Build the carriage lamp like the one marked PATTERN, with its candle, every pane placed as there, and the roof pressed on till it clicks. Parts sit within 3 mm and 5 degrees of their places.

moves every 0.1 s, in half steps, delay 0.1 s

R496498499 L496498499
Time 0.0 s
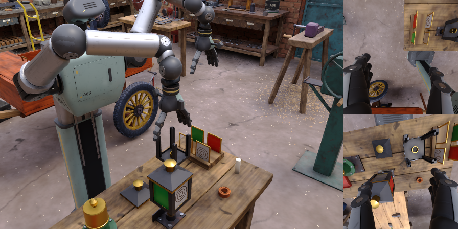C530 R497640469499600500572501569126t500425645i523574647m500574647r477574647e423554455 L537616568500600500427500432126t500576645i523426647m500426647r477426647e484538624

R496490499
R498478502e495480519
R498472502e492474523
R496474501e495484517
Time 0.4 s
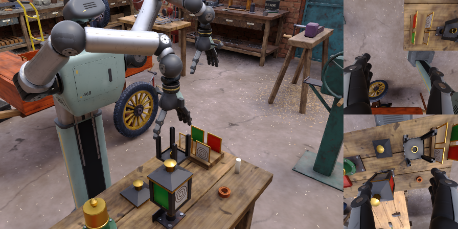C530 R497637469499600500572501569126t500425645i523574647m500574647r477574647e422552456 L537616567500600500427500431126t500576645i523426647m500426647r477426647e484538623

R496484501
hold
hold
hold
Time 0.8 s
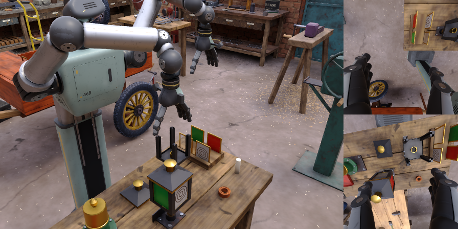C530 R497635469499600500572501569126t500425645i523574647m500574647r477574647e421549458 L537616567500600500427500431126t500576645i523426647m500426647r477426647e484538623

hold
hold
hold
R494496501
hold
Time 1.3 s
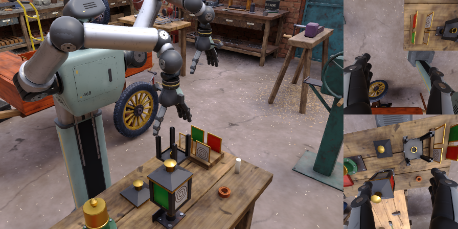C530 R497635469499600500572501569126t500425645i523574647m500574647r477574647e421549458 L537616567500600500427500431126t500576645i523426647m500426647r477426647e484538623

hold
hold
Ri500502499r500502499
Ri500510496r500510496
Ri500517491r500517491
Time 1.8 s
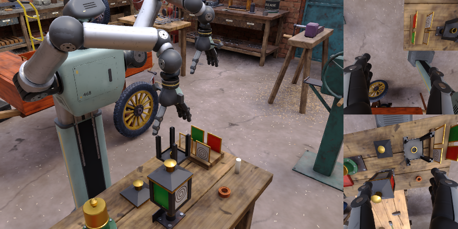C530 R496634469499600500572501569126t500425645i523574646m500574647r477574646e421549458 L537616567500600500427500431126t500576645i523426647m500426647r477426647e484538623

Ri500516491r500516491
Ri500516490r500516490
Ri500515489r500515489
hold
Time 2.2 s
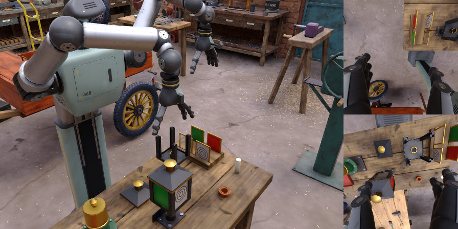C530 R496634469499600500572501569126t500424645i523594636m500574647r477594636e421549458 L537616567500600500427500431126t500576645i523426647m500426647r477426647e484538623

hold
hold
B500503504
B501512516
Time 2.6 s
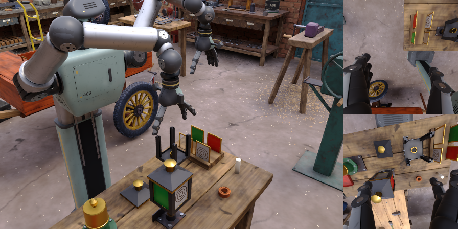C530 R497634469499600500572501569126t500424645i523602629m500574647r477602629e421549458 L537616568500600500427500431126t500576645i523426647m500426647r477426647e484538623

B502525533
R503500509 L505502509 B503537549
B503546560
B503550566
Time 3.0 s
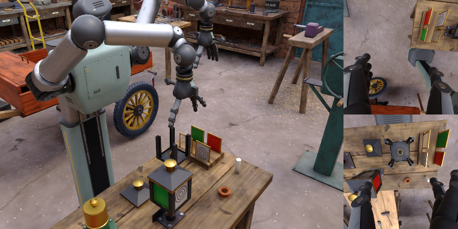C530 R513635487500600500564500577126t500424645i523602629m500574647r477602629e436549467 L543615590501600500435500424126t500576645i523426647m500426647r477426647e484538637

B503550565
B503545559
B502536549
B502525535
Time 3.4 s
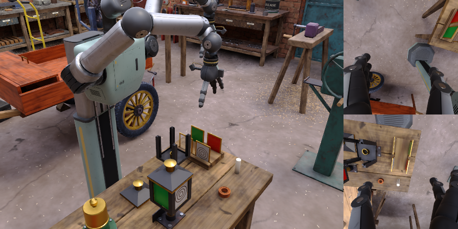C530 R540635526499600499549501587126t500424645i523602629m500574647r477602629e468549490 L550616632500600499451499413126t500576645i523426647m500426647r477426647e482538666

B501512517
hold
hold
hold
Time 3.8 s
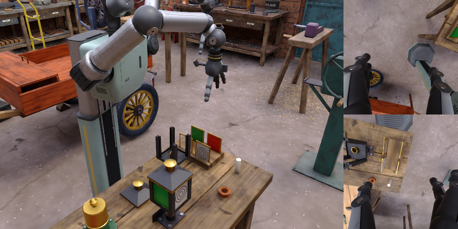C530 R544635535499600499545501589126t500424645i523602629m500574647r477602629e476549498 L549616641500600499455500411126t500576645i523426647m500426647r477426647e479538676

hold
hold
hold
hold
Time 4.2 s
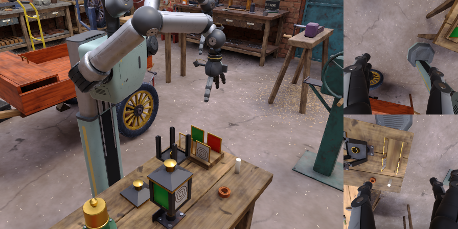C530 R544635535499600499545501589126t500424645i523602629m500574647r477602629e477549499 L549616641500600499455500411126t500576645i523426647m500426647r477426647e480538675

hold
hold
R502510490500502500500t500501500
R509522483500504500500t500504500m500496500
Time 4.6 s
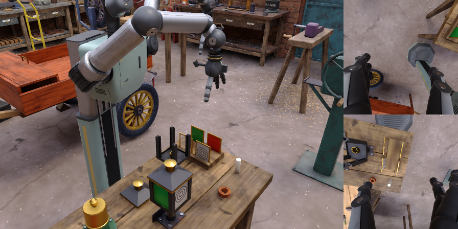C530 R544635534499600500545501589126t500424645i523602629m500574647r477602629e477549498 L549616641500600500455500411126t500576645i523426647m500426647r477426647e480538675

R512528476500504500500t500507500m500493500
R513530472500504498500t500510500m500490500
R513530472502504498500t500511500m500489500
R511528471502504500500t500509500m500489500
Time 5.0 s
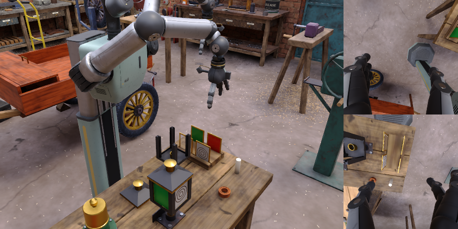C530 R547641529500600500548500588115t500433645i523602629m500565647r477602629e479553496 L549616641500600500455500411126t500576645i523426647m500426647r477426647e480538675

R511528471500506500500t500508499m500489499
R512530474500506498500t500506499m500489499
R514530474500504498500t500506500m500489500
R513530472500504498500t500506500m500489500
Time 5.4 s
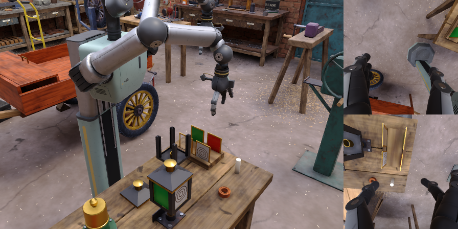C530 R550648523500600501551500586092t500442645i523602629m500552646r477602629e481557493 L549616641500600500455500411126t500576645i523426647m500426647r477426647e480538676

R513530472500506498500t500508500m500489500
R513530472t500509500m500488500
R512530474500504500500t500509500m500488500
R512528474500506500500t500509500m500488500
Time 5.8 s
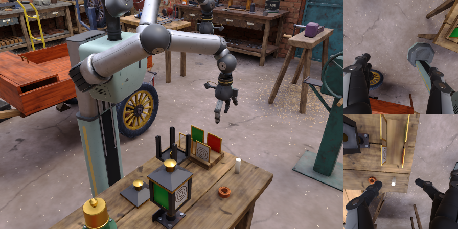C530 R554655518500600501554499584072t500449645i523602629m500539646r477602629e484562491 L549616641500600500455500411126t500576645i523426647m500426647r477426647e480538676

R512528474t500509500m500490500
R513530472500504498500t500509500m500495500
R512530474500506498500t500509500m500496500
R512530474t500510500m500498500
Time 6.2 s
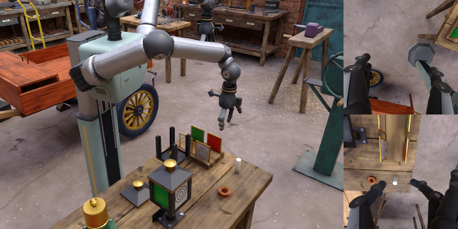C530 R558662512500600501557499582053t500458645i523602629m500529647r477602629e486567489 L549616641500600500455500411126t500576645i523426647m500426647r477426647e480538676

R511530471500504498500t500511499e510520500
R511530471502506498500t500505499m500492498
R512528474t500519495i500497503m500470489r500497503
R512528474500504500500t500502500i500501500m500501500r500501500
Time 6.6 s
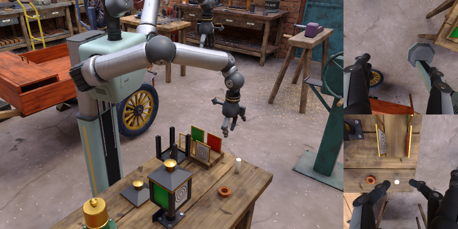C530 R561669506501600502560498580038t500468645i523602629m500524646r477602629e488572488 L549616641500600500455500411126t500576645i523426647m500426647r477426647e480538676

R512530474500506500500t500504500m500500501
R512530474500506498500t500496502m500517505
R512530474500504498500t500498501e513542496
R513530472500504498500e512542498
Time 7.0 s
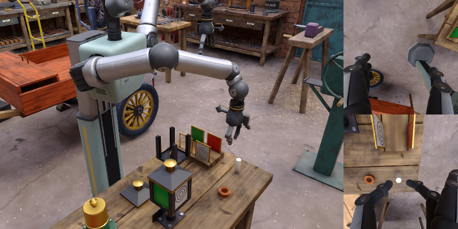C530 R564675501501600502563498578032t500472644i523601630m500522646r477601630e490578488 L549616641500600500455500411126t500576645i523426647m500426647r477426647e480538676

R511530471500504498500
R510528473500504500500
R510532475500506500500i500502498r500502498e515546510
R509532481500506498500
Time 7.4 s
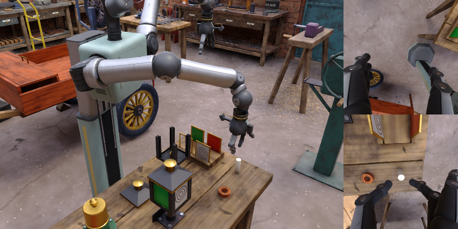C530 R568682495501600502565497576037t500472645i523601631m500527646r477601631e492585488 L549616641500600500455500411126t500576645i523426647m500426647r477426647e480538676

R504528486
R499520494
R496512499
R496506499500502500500
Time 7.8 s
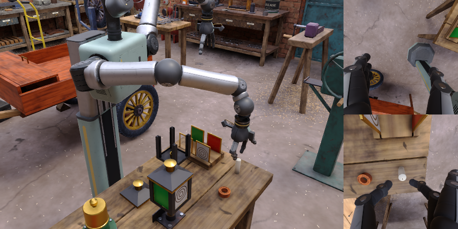C530 R569688493502600503567497574037t500472645i523601631m500527646r477601631e494592488 L549616641500600500455500411126t500576645i523426647m500426647r477426647e480538676

hold
hold
hold
R500510502500498498500
R505524505
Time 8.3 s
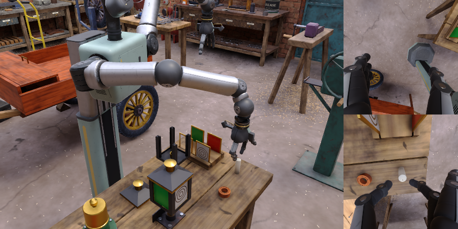C530 R569689493502600503567497574037t500472645i523601631m500527646r477601631e494593489 L549616641500600500455500411126t500576645i523426647m500426647r477426647e480538676

R503536505e512540512
R500538502500500498500t500501500i500502498m500499500r500502498e507542505
R498530498t500505500m500495500
R496516497
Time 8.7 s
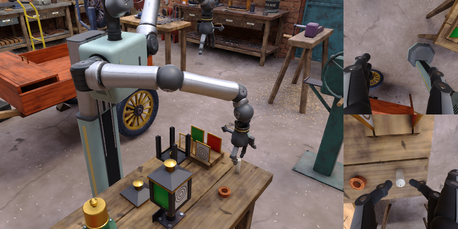C530 R570696494503600503567496574037t500472645i523601631m500527646r477601631e495599490 L549616641500600500455500411126t500576645i523426647m500426647r477426647e480538676

Ri500502498r500502498
Rt500505500m500495500
Rt500504500
Rt500504500m500495500
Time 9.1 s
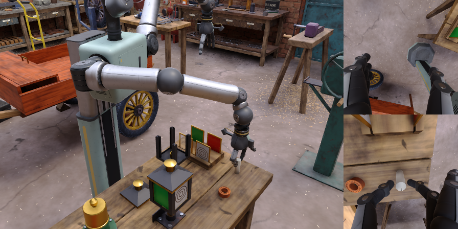C530 R570698494503600503567496574028t500477645i523600631m500522646r477600631e495601490 L549616641500600500455500411126t500576645i523426647m500426647r477426647e480538676

Rt500504500m500495500
Rt500504500
Rt500502500m500500501
Rt500504499i500502498m500493498r500502498
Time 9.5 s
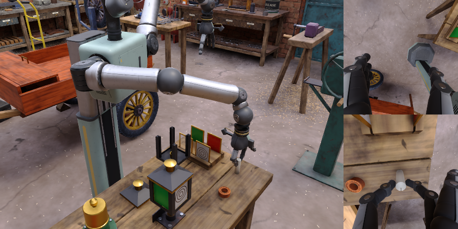C530 R570698494503600503567496574020t500480645i523600632m500517647r477600632e495601490 L549616641500600500455500411126t500576645i523426647m500426647r477426647e480538676

R496496499t500508497i500499501m500485494r500499501
R496476499t500512495i500495504m500480491r500495504
R494450499i500493505r500493505
R490418500t500513495i500493505m500481492r500493505
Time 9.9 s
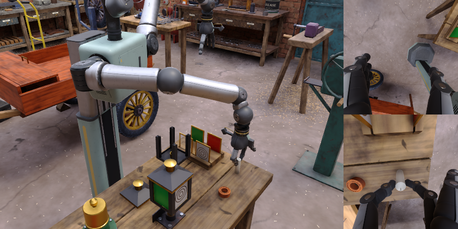C530 R570697493503600503567496574017t500481645i523598633m500516646r477598633e495600490 L549616641500600500455500411126t500576645i523426647m500426647r477426647e480538676

R482398501i500493505r500493505
R471388502i500493504r500493504
R460394500i500493504r500493504e468424471
R445400499
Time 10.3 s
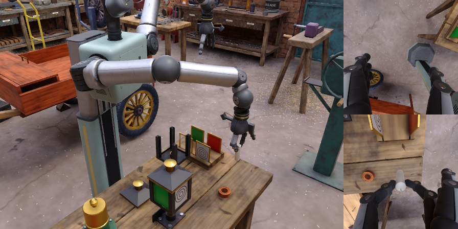C530 R567676494504600503567495574016t500482644i523590639m500516646r477590639e491586484 L549616641500600500455500411126t500576645i523426647m500426647r477426647e480538676

R433406499i500494503r500494503
R421420500i500494503r500494503e439430454
R409432498e431432452
R401438498i500495502r500495502e423438451
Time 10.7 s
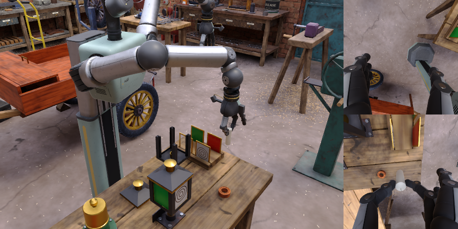C530 R554657493504600503567495574016t500482644i523582643m500516646r477582643e479570474 L549616641500600500455500411126t500576645i523426647m500426647r477426647e480538676

R399444500e422444457
R395452499e420456457
R393458499e418468457
R393464499e412466466
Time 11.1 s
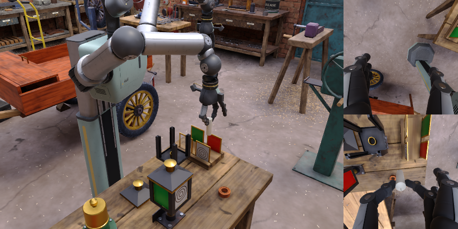C530 R533645493504600503567495574016t500482644i523578645m500516646r477578645e461557463 L549616641500600500455500411126t500576645i523426647m500426647r477426647e480538676

R391476499502498500500e412472468
R395506499e425498462
R405538499e444520457
R432572497500500502500e476536462
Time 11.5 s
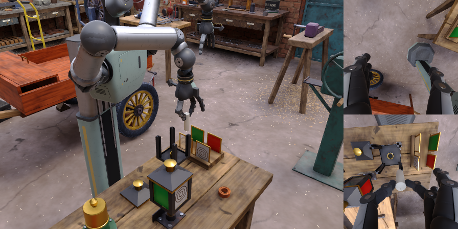C530 R510640493504600503566495575016t500482644i523578645m500516646r477578645e442553454 L549616641500600500455500411126t500576645i523426647m500426647r477426647e480538676

R458592497e505552466
R478592499
R490574498
R494548501
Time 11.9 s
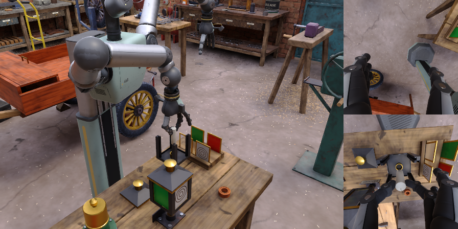C530 R499658493503600503566495575016t500482644i523578645m500516646r477578645e440562447 L549616641500600500455500411126t500576645i523426647m500426647r477426647e480538675

R496522501
R498510502
R498504500
R498502498
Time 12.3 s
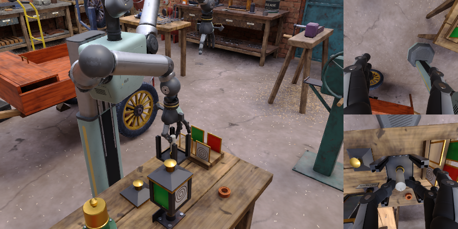C530 R499666493503600503566495575016t500482644i523578645m500516646r477578645e443566445 L549616641500600500455500411126t500576645i523426647m500426647r477426647e480538675

hold
R498500500
hold
hold
hold
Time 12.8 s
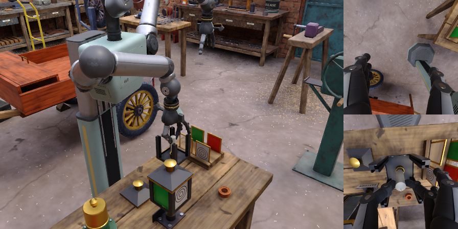C530 R499666493503600503566495575016t500482644i523578645m500516646r477578645e443567445 L549616641500600500455500411126t500576645i523426647m500426647r477426647e480538675

hold
R500500500
hold
R498498502
R498498502
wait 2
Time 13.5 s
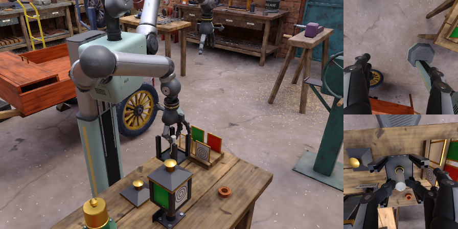C530 R499666493503600503566495575016t500482644i523578645m500516646r477578645e443567445 L549616641500600500455500411126t500576645i523426647m500426647r477426647e480538675

R496504501
R495508503
R496510501
R496508499
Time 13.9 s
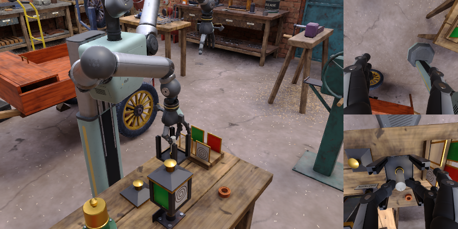C530 R499667493503600503566495575016t500482644i523578645m500516646r477578645e444567445 L549616641500600500455500411126t500576645i523426647m500426647r477426647e480538675

R496506499
R498504500
R498506500
R498508500
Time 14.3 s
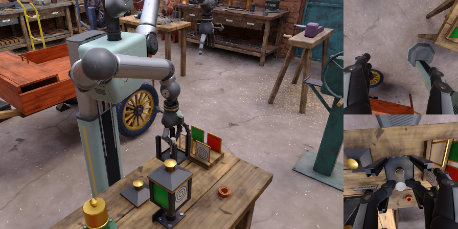C530 R499669493503600503566495575016t500482644i523578645m500516646r477578645e445568445 L549616641500600500455500411126t500576645i523426647m500426647r477426647e480538675

hold
hold
hold
R498504502
R498508502
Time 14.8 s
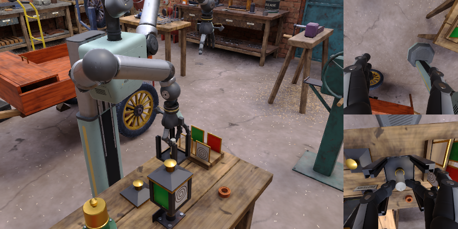C530 R499670493503600503566495575016t500482644i523578645m500516646r477578645e445569445 L549616641500600500455500411126t500576645i523426647m500426647r477426647e480538675

R498512500
R498512498502500500500t500510497m500486495
R498510500t500503499m500495499
R498508500t500499500m500501500
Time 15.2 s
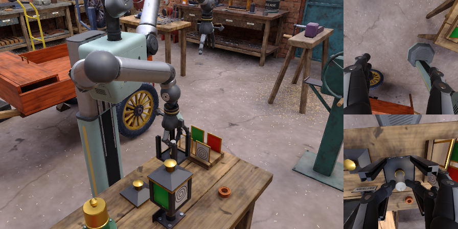C530 R499673493503600504566495575016t500482644i523578645m500516646r477578645e446570444 L549616641500600500455500411126t500576645i523426647m500426647r477426647e480538675

R498506500500500502500
R498506500t500499500
Rt500499500m500500499
Rt500497500m500502500
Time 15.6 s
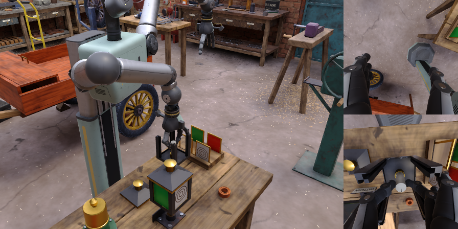C530 R499674493502600504566496575020t500480645i523578645m500518647r477578645e447571445 L549616641500600500455500411126t500576645i523426647m500426647r477426647e480538675

Rt500492500i500508496m500508500r500508496
Rt500491500i500514493m500509500r500514493
Rt500494500i500518490m500507500r500518490
Rt500498500i500516490m500503500r500516490
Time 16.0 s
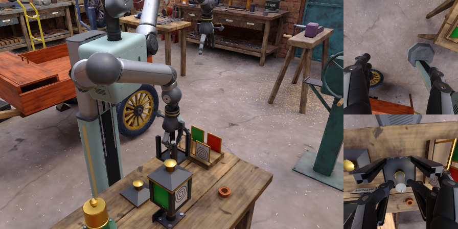C530 R499674493502600504566496575031t500475645i523584642m500523646r477584642e447571445 L549616641500600500455500411126t500576645i523426647m500426647r477426647e480538675

R498490500i500511491r500511491
R496476499i500507494r500507494e491484503
R496456501e485474506
R496438501e479468507
